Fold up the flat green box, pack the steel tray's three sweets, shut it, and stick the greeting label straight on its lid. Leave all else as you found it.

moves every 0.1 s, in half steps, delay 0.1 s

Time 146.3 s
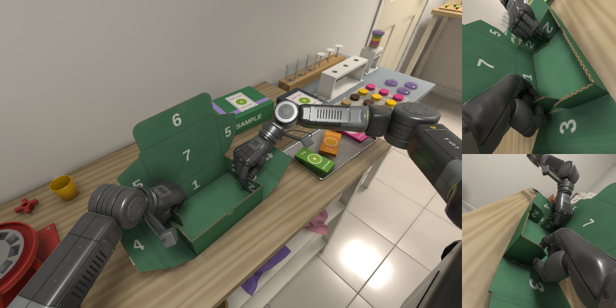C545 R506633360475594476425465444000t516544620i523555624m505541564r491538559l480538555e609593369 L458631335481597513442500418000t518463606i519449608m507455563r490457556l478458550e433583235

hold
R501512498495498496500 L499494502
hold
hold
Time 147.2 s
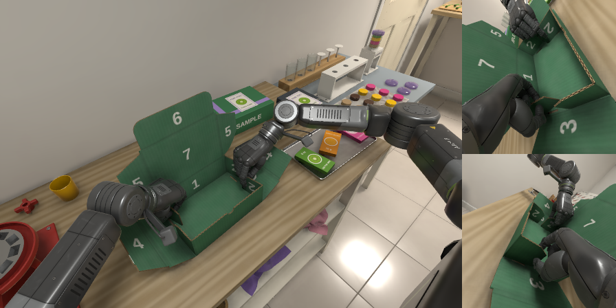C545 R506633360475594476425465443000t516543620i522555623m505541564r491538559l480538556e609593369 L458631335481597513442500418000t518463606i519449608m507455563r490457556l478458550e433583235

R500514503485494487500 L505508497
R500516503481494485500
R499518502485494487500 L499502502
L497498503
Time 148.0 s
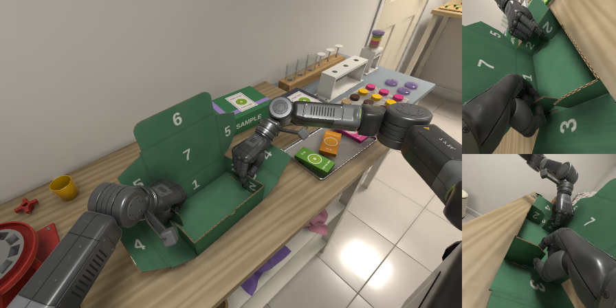C545 R507632360481593468426465443000t516543620i522555624m505541564r491538558l480538555e604593369 L458631335481597513442500418000t518463606i519449607m507455563r490457556l478458550e434583235

hold
hold
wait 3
L497500503
hold
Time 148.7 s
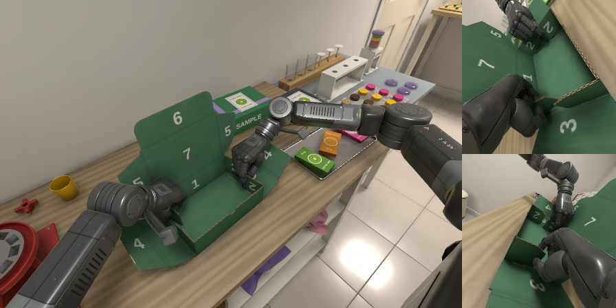C545 R506632361481593468426465443000t516543620i522555624m505541564r491538558l480538554e604593369 L458630335481597513442500418000t518463606i519449607m507455563r490457556l478458550e434583235

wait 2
Lt501493497i502509493
Lt501500500i500501500
Lt500501500i500499500
Lt500502500i500498500
Lt500502500i500497500
Lt500503500i500497500
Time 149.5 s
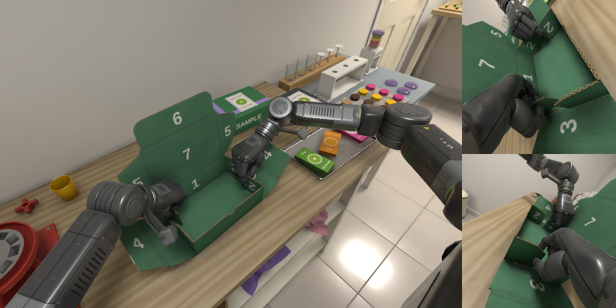C545 R506632361481593468426465442000t516543620i522555624m505541564r491538558l480538554e604593369 L458630335481597513442500418000t518464606i519447608m507455563r490457556l478458550e434583236

Lt500508501i499490500m500501504r500502504l501502502
Lt499509501i498488500m500502507l500502506
Lt499508501m500502507r500502507
Lt499503499m499500506l500501509
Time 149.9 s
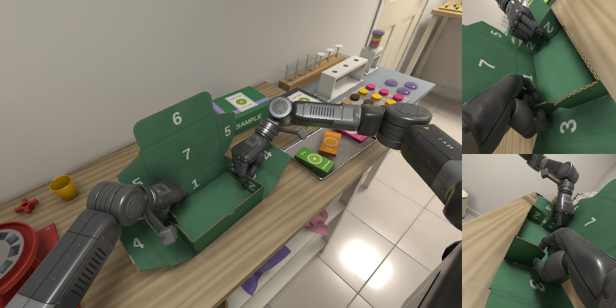C545 R506632361481593468426465442000t516543620i522555624m505541564r491538558l480538554e604593369 L458630335481597513442500418012t517473607i518436608m507457568r490459559l479461554e434583236

Lt500500499m499500505r500501504l500500508
Lt500498499r500500502
L499490502m500500502r500500502l500499504
L499472502
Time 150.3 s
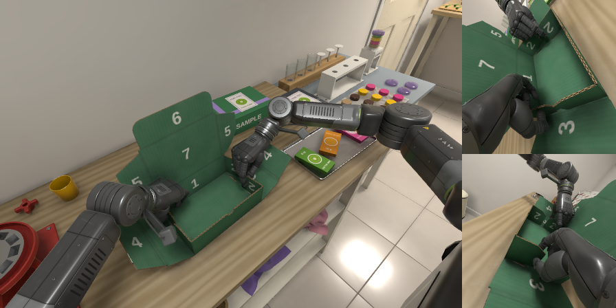C545 R506632361481593468426465442000t516543620i522555624m505541564r491538558l480538554e604593369 L458630335481597513442500418014t517474606i517433608m506457574r490460565l479461562e434583235

L504442498r500500501
L509416492l500500502e499458494
L509404479499504494500l500500499e499456486
L504408467499510486500l500500498
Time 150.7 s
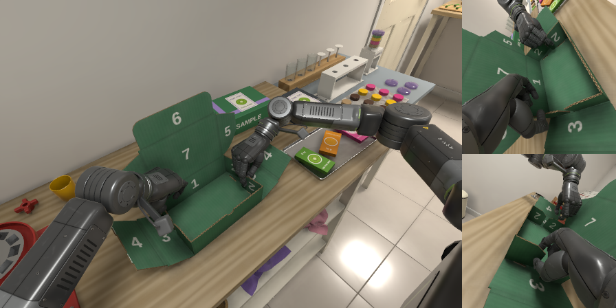C545 R506632361481593468426465442000t516543620i522555624m505541564r491538558l480538554e604593369 L459617334482597513442500419013t517473606i517433608m506457574r490460566l478461565e433578235

L497422456499516479500
L487440453500522472500l500500498
L479456449500522469500
L472466446503522468500l500500498
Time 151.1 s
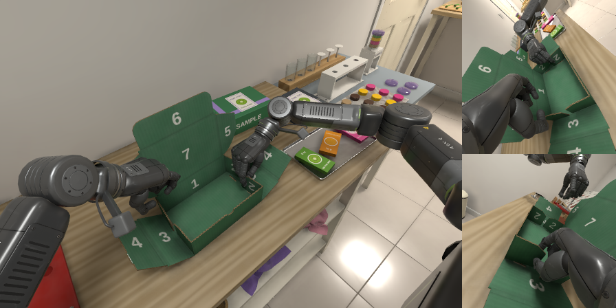C545 R506632360481593468426465442000t516543620i522555624m505541564r491538558l480538554e604593369 L459603325499599515433510426013t517473606i517433608m506457574r490460566l478461562e432575229

L457478439507518469500
L438492431511514470500l501500499e497530435
L425504425514508473500e500530428
L419512425516502477500e503528430
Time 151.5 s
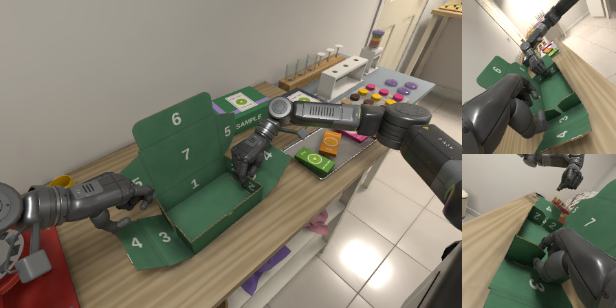C545 R506632361481593468426465442000t516543620i522555624m505541564r491538558l480538554e604593369 L452599313519596519429526435013t517473606i517433608m506457574r490460566l478461560e432581219

L418516427518500478500e507526435
L418518427518500478500e509522442
L435514444514500483500
L468508473506500492500
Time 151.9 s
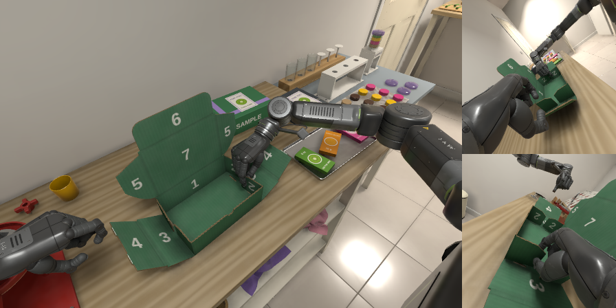C545 R506632360481593468426465442000t516543620i522555624m505541564r491538558l480538554e604593369 L436601298534589531434546440013t517473606i517433608m506457574r490460566l479461560e433586205

hold
hold
hold
hold
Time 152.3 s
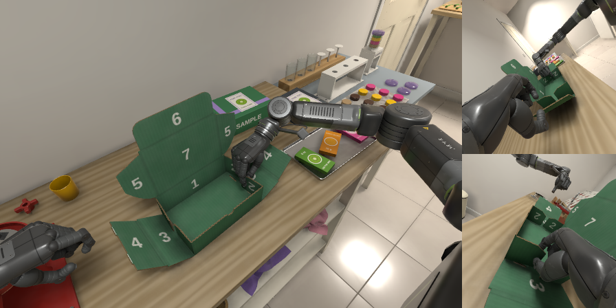C545 R506632360481593468426465442000t516543620i522555624m505541564r491538558l480538554e604593369 L431602294537587533436550442013t517473606i517433608m506457574r490460566l479461560e433587203

L502500504
hold
hold
L502498504
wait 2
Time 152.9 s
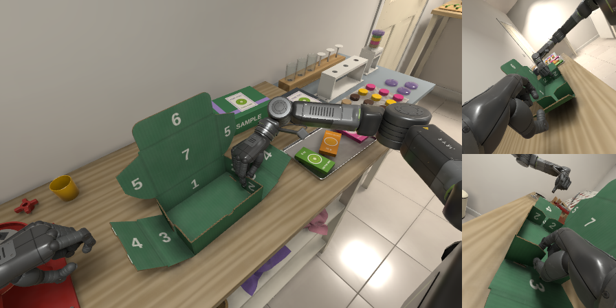C545 R506632360481593468426465442000t516543620i522555624m505541564r491538558l480538554e604593369 L432602294537587533436550442013t517473606i517433608m506457574r490460566l479461560e433587203

L500500503t501498504i503507502m500505501r500502494l500501495
Lt500486505m500500506
Lt500486505i503500504m499497509r500502494l500501495
Lt501484502i501495504m499496509
Lt501489502i501494504m499496509
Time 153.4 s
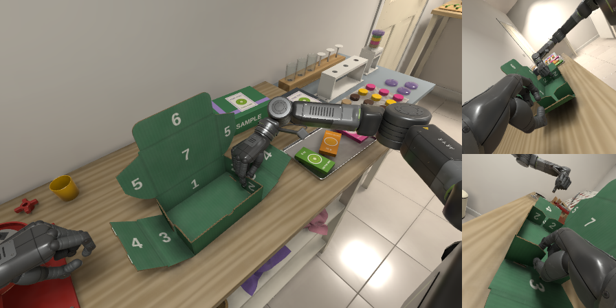C545 R506632360481593468426465442000t516543620i522555624m505541564r491538558l480538554e604593369 L432602295537587533436550442000t517463611i520439611m506458580r490462560l479462555e433587203

Lt500494503i500495504m500495509
Lt500499504i500496503m500494509
Lt499502505i499496503m500493509
Lt499503504i500496503m500492509
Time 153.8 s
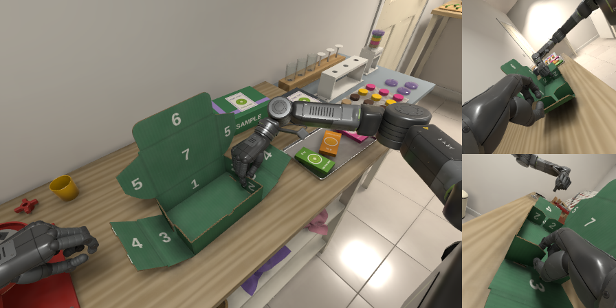C545 R506632360481593468426465442000t516543620i522555624m505541564r491538558l480538554e604593369 L432602295537587533436550442000t518453615i521431616m505452592r491462559l479462554e433587203

Lt499503504i500496503m500492508
Lt499503503i500496503m500491508
Lt499503503i500496502m500490507
Lt499505503i500496502m500489507
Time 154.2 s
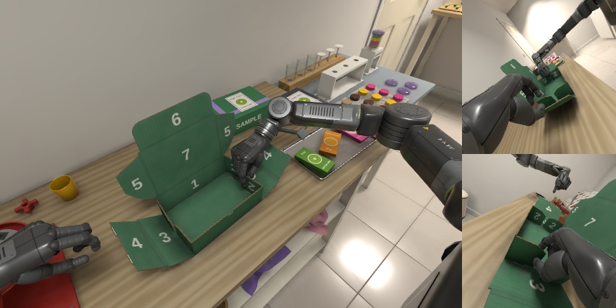C545 R506632360481593468426465442000t516543620i522555624m505541564r491538558l480538554e604593369 L432602295537587533436550442009t516457620i521426620m505442603r491462559l479462554e433587203

Lt499505503i500497502m500507502
Li500496502m499499504
Li500496502m499488505
Li500495502m500488506
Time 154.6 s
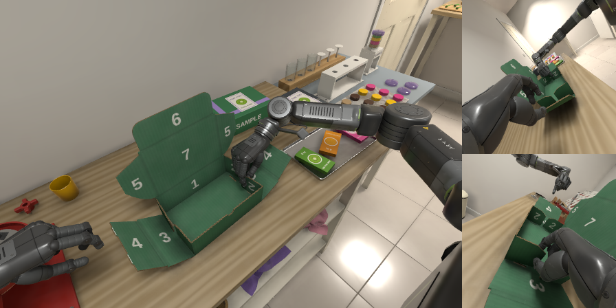C545 R506632360481593468426465442000t516543620i522555624m505541564r491538558l480538554e604593369 L432602295537587533436550442018t515463624i521421623m505439609r491462559l479462554e433587203

Li500495501m500487505
Li500495501m500489504
Li500495501m500489503
Li500495501m500492503
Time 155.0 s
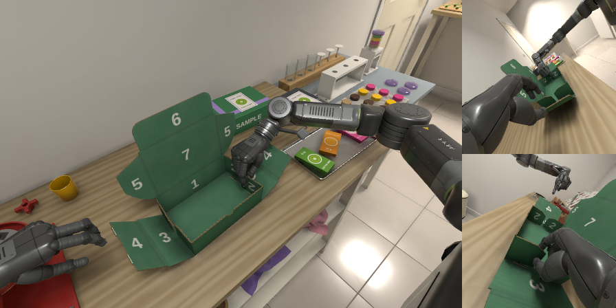C545 R506632360481593468426465442000t516543620i522555624m505541564r491538558l480538554e604593369 L432602295537587533436550442029t515463624i521415624m505423616r491462559l479462554e433587203

Li500495500m500495503
Li500495500m500496503
Li500495500m500496503
Lm500495502
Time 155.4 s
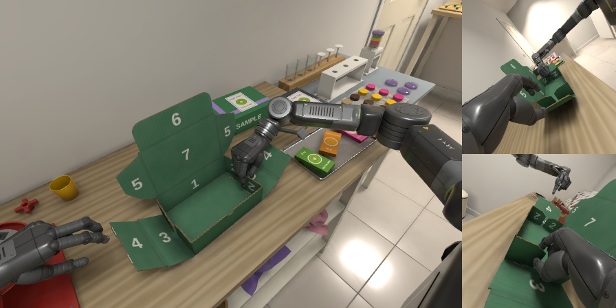C545 R506632360481593468426465442000t516543620i522555624m505541564r491538558l480538554e604593369 L432602295537587533436550442038t515463624i521408625m504412621r491462559l479462554e433587203

Li500496500m500495502
Lm500496502
Lm500496502
Lm500496502
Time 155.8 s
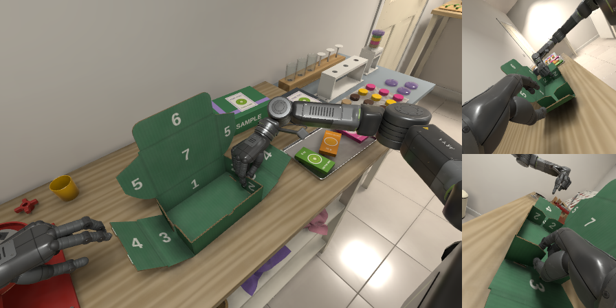C545 R506632360481593468426465442000t516543620i522555624m505541564r491538558l480538554e604593369 L432602295537587533436550442045t515463624i521402625m504405624r491462559l479462554e433587203

hold
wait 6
L495542503504502495500
L490584502508502491500
L487612503509502489500
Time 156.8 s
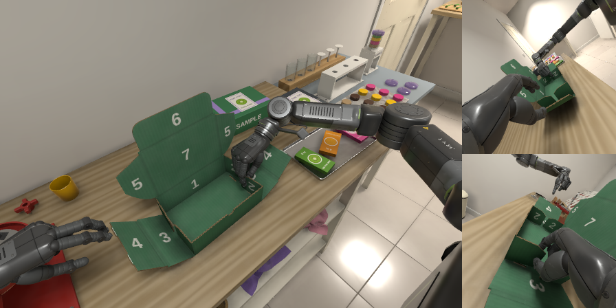C545 R506632360481593468426465442000t516544620i522555624m505541564r491538558l480538554e604593369 L431604295538586534436551443046t515463624i521402625m504402625r491462559l479462554e433588203

L487606503509502489500
L492586504506502492500e510554513
L502558507504500495500e510546510
L528518526503500497500
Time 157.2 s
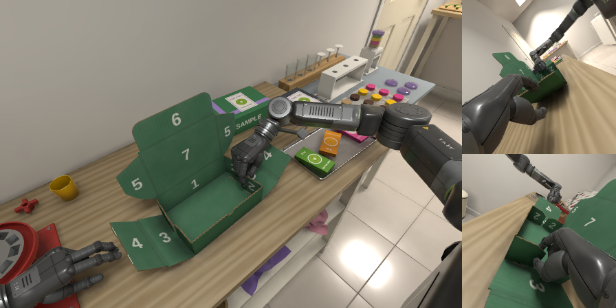C545 R506632360481593468426465442000t516544620i522555624m505541564r491538558l480538554e604593369 L429625295545581539439559447046t515463624i521402625m504402625r491462559l479462554e435599205

L553488549503500497500
L570470563
L572468564
L570466563e497496523
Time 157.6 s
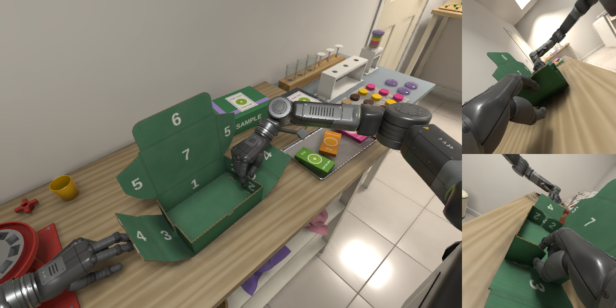C545 R506632360481593468426465443000t516544620i522555624m505541564r491538558l480538554e604593369 L438625303546579540440561448046t515463624i521402625m504402626r491462559l479462554e435603207

L568470562m499499500e496496527
L564486558501500498500m499498499e499504530
L558504553503500497500i501499500m500499500e501514530
L547516544i501498500
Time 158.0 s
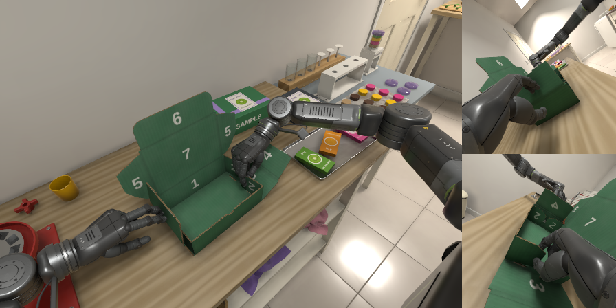C545 R506632360481593468426465443000t516544620i522555624m505541564r491538558l480538554e604593369 L452620315546579540440561448046t515463624i521402625m504401625r491462559l479462554e435603213

L539522537497500503500i501498500
L530522530491500511500i500499500
L522520521483500520500i499501500m500495500
L515518513480500525500
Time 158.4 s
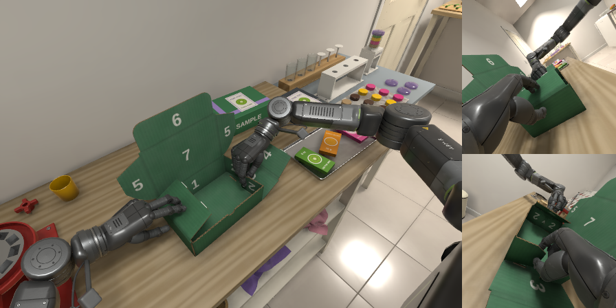C545 R506632360481593468426465443000t516544620i522555624m505541564r491538558l480538554e604593369 L460624322545580539439560447047t515463624i522400625m504402625r491462559l479462554e435605218

L510516510477500525500m499498500
L506516508476500527500i500501500m499501501
L505514507476500527500i501502500m500502500e494460526
L505514507478498526500i501503501m500503500
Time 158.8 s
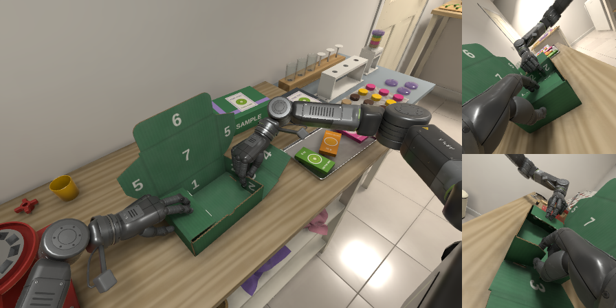C545 R506632360481593468426465442000t516544620i522555624m505541564r491538558l480538554e604593369 L462627323533590528432543441049t515463624i521401625m504398625r491462559l479462554e434599223

L503512505481498523500m501504499
L502510504487500515500m501504500
hold
Li499501500
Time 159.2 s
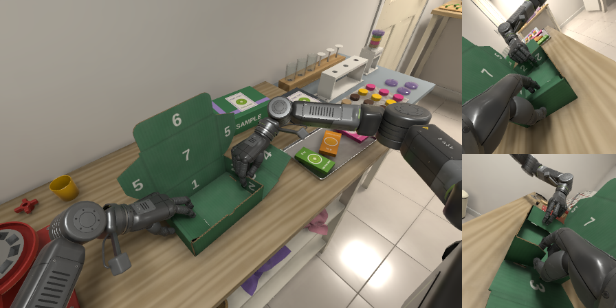C545 R506632360481593468426465442000t516544620i522555624m505541564r491538558l480538554e604593369 L462630324517597515427522435046t515463624i522402626m504402625r491462559l479462554e433593228

Li499499500m500499501
Li498498499m500497501
Lt501494499i500504500m500508500
Li501509501m500516500
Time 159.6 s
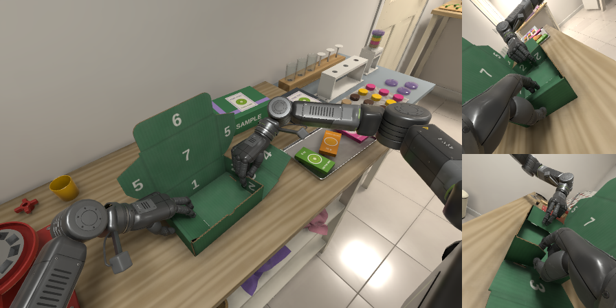C545 R506632360481593468426465442000t516544620i522555624m505541564r491538558l480538554e604593369 L462630324515598514426521436047t515463624i521401626m504402626r491462559l479462554e433593228

Lt501494499
Lt502488496
Lt502486495
Lt502485494i500503500
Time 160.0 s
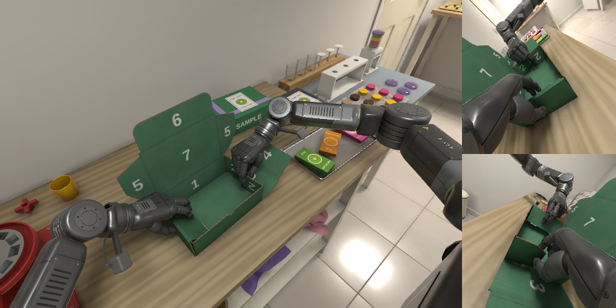C545 R506632360481593468426465442000t516544620i522555624m505541564r491538558l480538554e604593369 L462630324515598514426521436036t515461624i522409626m504411626r491462559l479462554e433593228

Lt502485494i500504500
Lt502484494i500505500
Lt502484493
hold
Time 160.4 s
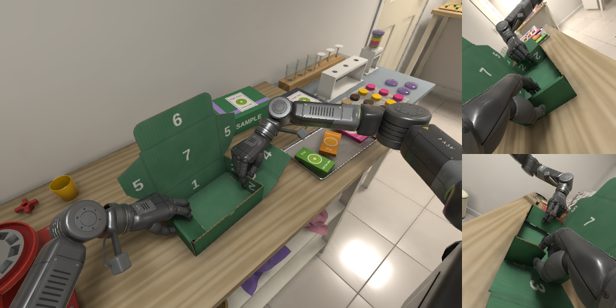C545 R506632360481593468426465442000t516544619i522555624m505541564r491538558l480538554e604593369 L461630323515598513426520436031t516457623i522411626m505412626r491462559l479462554e433593228

hold
Lt499500500
Lt498504501i499513499m499514499r499500499
Lt498505502i499515500m499513499
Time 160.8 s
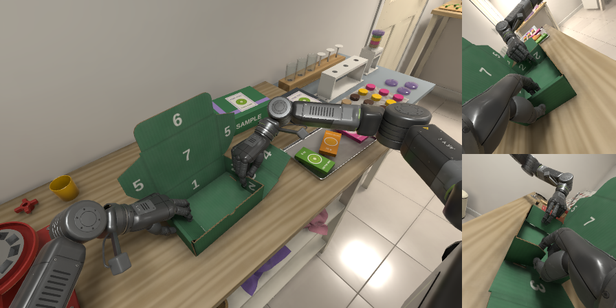C545 R506632360481593468426465443000t516544619i522555624m505541564r491538558l480538554e604593369 L461630323515598513426520436029t516457623i522412626m505413626r490462559l479462554e433593228

Li499512500
L497500500t499498500i500506500
Lt500493498m500506499
Lt501489496m500507499
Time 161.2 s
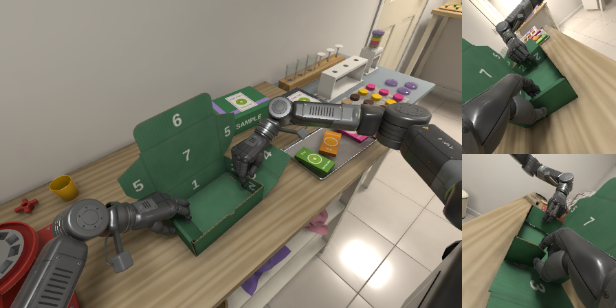C545 R506632361481593468426465442000t516544619i522555624m505541564r491538558l480538554e604593369 L462630324515598514426520436026t515463625i521422627m504422626r490462558l478462554e433593228

Lt502486494m500508499
hold
Lt501499500
Li500505499r501500500
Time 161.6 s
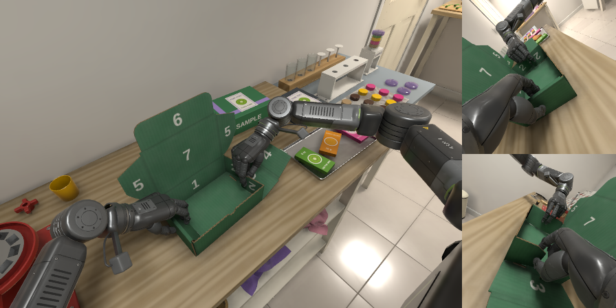C545 R506632361481593468426465442000t516544619i522555624m505541564r491538558l480538554e604593369 L462630324515598514426520436020t516459623i521423626m503424626r490462558l478462554e433593228

Li500507499
Lt501496499i499508499
Lt501494498
Lt502492497i500505499m500506499r499500500
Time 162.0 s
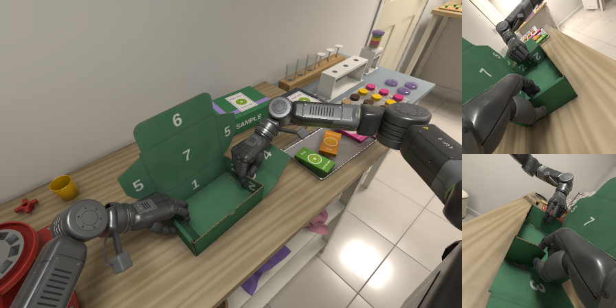C545 R506632361481593468426465442000t516544619i522555624m505541564r491538558l480538554e604593369 L462630324515598514426520436020t516461624i521426626m503426626r491462559l479462554e433593228

hold
hold
hold
hold
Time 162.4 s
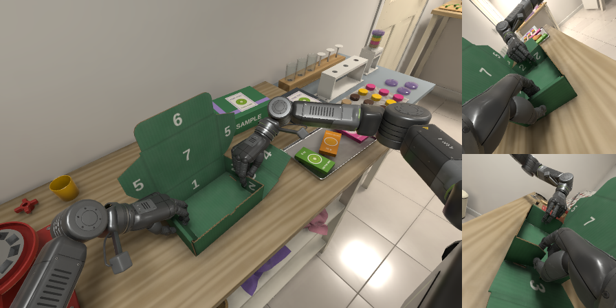C545 R506632361481593468426465442000t516544619i522555624m505541564r491538558l480538554e604593369 L462630324515598514426520436017t516459624i521428626m503428626r490462559l479462554e433593228

Lt500504500i500490500m500489500
Lt499506500i499484501m500486501
Lt499507499i499484500m500485501
Lt500503500i499484499m500483501
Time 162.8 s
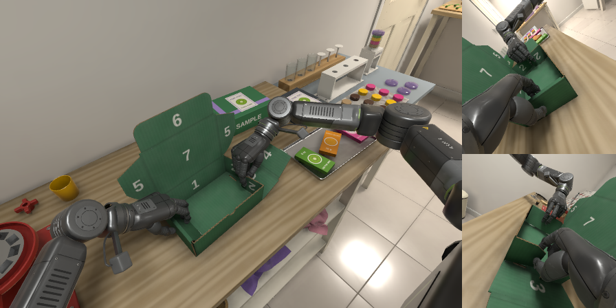C545 R506632361481593468426465442000t516544619i522555624m505541564r491538558l480538554e604593369 L462630324515598514426521436029t516462624i521418626m503419627r490462559l478462554e433593228

Lt500499500i500488498m500484499
Lt500497500i501496499m500486498
Lt500497500i501502500m500493497
Lt500498500i501508501m500503499
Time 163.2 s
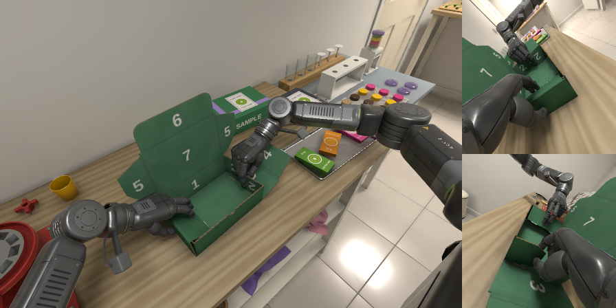C545 R506632361481593468426465442000t516544619i522555624m505541564r491538558l480538554e604593369 L462630324515598514426521436049t516464623i521402625m503399626r490462559l478462554e433593228

Li501511502m500509500
Li501513502m500509501
Lt500498500i501512502
Lt501497500i501509501
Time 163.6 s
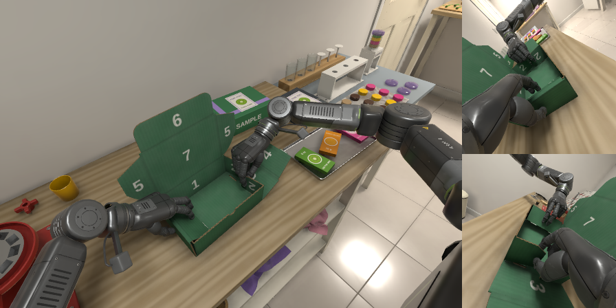C545 R506632361481593468426465442000t516544619i522555624m505541564r491538558l480538554e604593369 L462630324515598514426521435041t516463623i522409626m503404625r490462559l478462554e433593228

Lt502496499i500504500
Lt502495498i499498499
L500496500504500495500t502494497i498493497
L503486497513498485500t501495497i497492497
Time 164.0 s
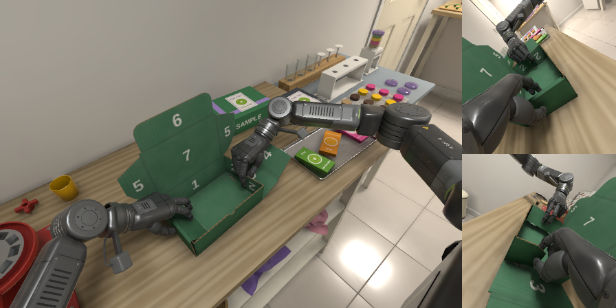C545 R506632361481593468426465442000t516544619i522555624m505541564r491538558l480538554e604593369 L462630324515598514426520435038t516461623i522411626m503406626r490462559l478462554e433593228

L502476494520496475500i497491497
L496476492524498471500t499502501i501501501m500502501
R501520498 L490480490527500470500t498504503i502504502m499505501
L486484489527500470500t497505503m499507501
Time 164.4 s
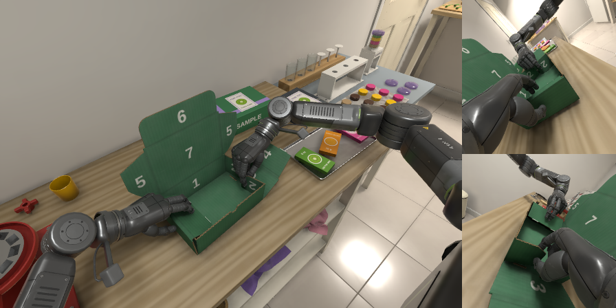C545 R506632361481593468426465443000t516544619i522555624m505541564r491538558l480538554e604593369 L462627323526594523431535437041t517460622i519402623m503405626r490462559l478462554e433598222

L477488481524500473500t497500501m500507500e508528465
L461490468517500480500t499495499
L449488455509500489500t501491497m501501499
L444474451t502494497m501496499
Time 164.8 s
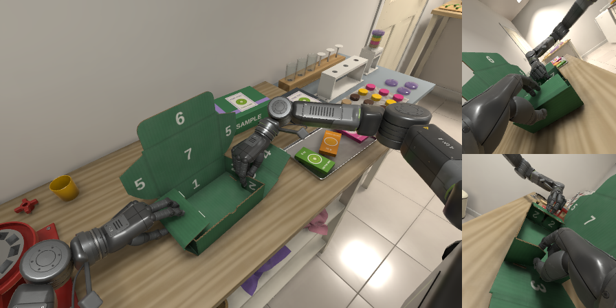C545 R506632361481593468426465443000t516544619i522555624m505541564r491538558l480538554e604593369 L458623319544580540440560446041t514465625i522407625m503412627r490462559l478462554e435603215

L450468456t502497498m500495500
L472478477t501502500m500496500
L494494495t500504502
Lm501499499
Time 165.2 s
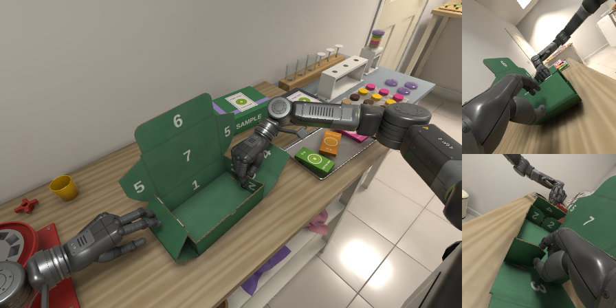C545 R506632360482593468426465442000t516544619i522555624m505541564r491538558l480538554e604593369 L449618310546579542442562447037t516459622i522407625m503408626r490462559l478462554e435602209

hold
Li499504500m501503499r500502505l502502504
Lt500501500r500500508l501500507
Li500503500m500503500r500500508l501500507
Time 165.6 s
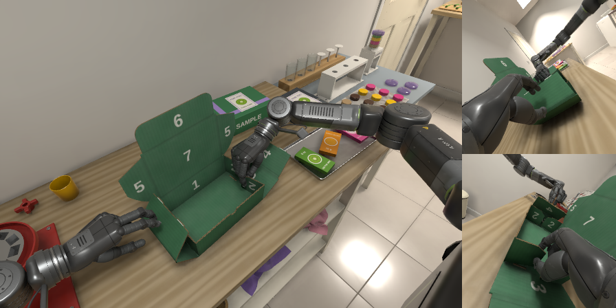C545 R506632360482593468426465442000t516544619i522555624m505541564r491538558l480538554e604593369 L449618310546579541441562447040t515463624i521408625m504407625r490463560l479462555e435602209

Lr499499509l499500508
Lr498498509l498499508
Lr498498509l498499508
Lr499497509l499498508
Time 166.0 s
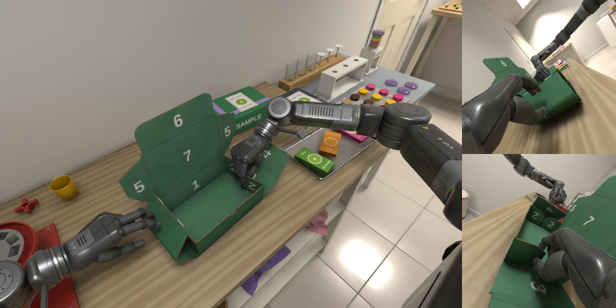C545 R506632360482593468426465442000t516544619i522555624m505541564r491538558l480538554e604593369 L449618310546579541441561447038t515463624i521411625m504410625r489463572l478463565e435602209

Lr500496509l500497508
Lr500495509l500496508
Lr500494509l500495508
Lr500494509l500494507
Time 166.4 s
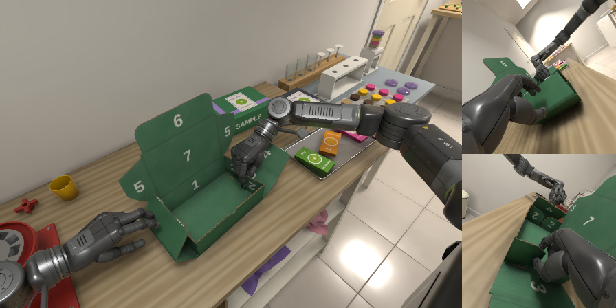C545 R506632360482593468426465442000t516544619i522555624m505541564r491538558l480538554e604593369 L449618310546579541441561447038t515463624i521411625m504410625r488458583l477460576e435602209

Lr500493508l500494507
Lr500492508l500494506
Lr500491508l500496505
Lr501507501l502505501
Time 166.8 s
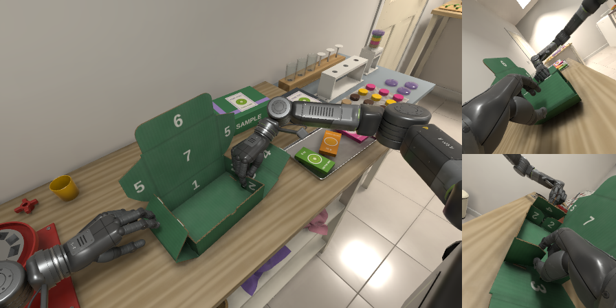C545 R506632360482593468426465442000t516544619i522555624m505541564r491538558l480538554e604593369 L449618310546579541441561447038t515463624i521411625m504410625r488450594l477452585e435602209

Lr500499504l500498504
Lr500490507l500494505
Lr500490507l499494505
Lr500489506l501497504
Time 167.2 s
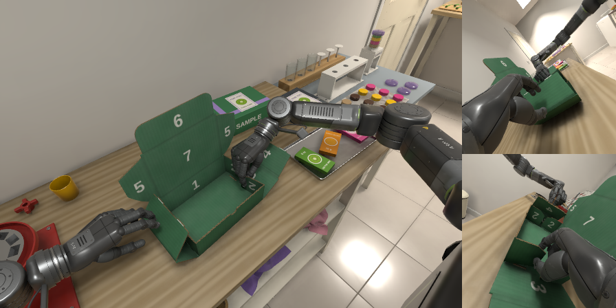C545 R506632360482593468426465442000t516544619i522555624m505541564r491538558l480538554e603593369 L449618310546579541441561447038t515463624i521411625m504410625r488449600l477452589e435602209

Lr500488505l501499503
Lr500488505l501498503
Lr500492504l500498503
Lr500495504l500498503
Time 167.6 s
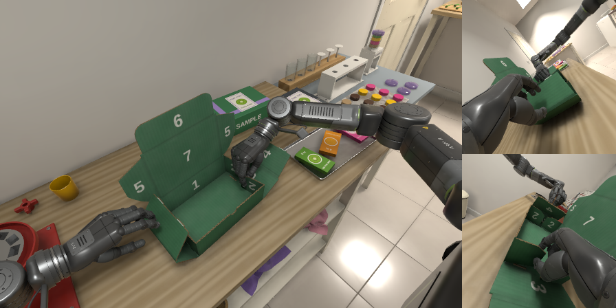C545 R506632360482593468426465442000t516544619i522555624m505541564r491538558l480538554e603593369 L449618310546579541441561447038t515463624i521411625m504410625r488432609l477447595e435602209

Lr500496503l500498503
Lr500496503l500497503
Lr500496503l500497503
Lr500496503l500497503
